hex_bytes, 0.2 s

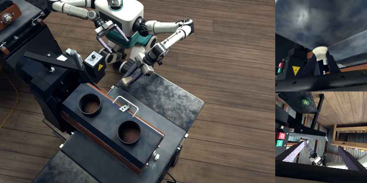R -120 1028 841, 64 31 -70, 73 0 68, 128. L -52 1030 588, -64 71 -30, 42 0 -91, 35. Camera 1914, 0 90 45, 100 0 0

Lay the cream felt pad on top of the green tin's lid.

8008008008008008000007FA7FF7FB800800800BEB
